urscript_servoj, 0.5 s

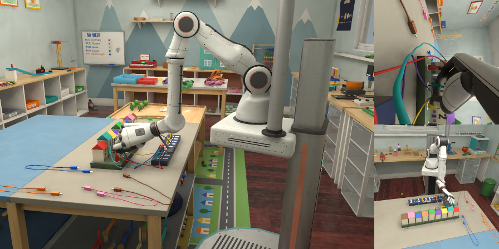R joints -23 49 130 155 79 105, 605 222 810, 76 -18 -63, 39 89 22, 0, tips 24 51 154, 26 80 157, 9 64 89, -15 61 79, -31 59 72. Torso joints 576. Base. Camera -274 1303 1338, 43 -86 -28, -89 -45 2
servoj([-0.4045, 0.8466, 2.2681, 2.7129, 1.3712, 1.8276])
rq_move(255)
set_thumb([0.024, 0.051, 0.154])
set_index([0.026, 0.080, 0.157])
set_middle([0.009, 0.064, 0.089])
set_ring([-0.015, 0.061, 0.079])
set_little([-0.031, 0.059, 0.072])
set_torso([0.576])
set_base([0.000, 0.000, 0.0000])

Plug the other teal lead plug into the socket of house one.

servoj([-0.4044, 0.8347, 2.2736, 2.7155, 1.3622, 1.8280])
set_thumb([0.026, 0.061, 0.150])
set_index([0.028, 0.070, 0.152])
set_ring([-0.014, 0.061, 0.079])
set_little([-0.030, 0.059, 0.072])
set_base([0.000, 0.000, -0.0001])
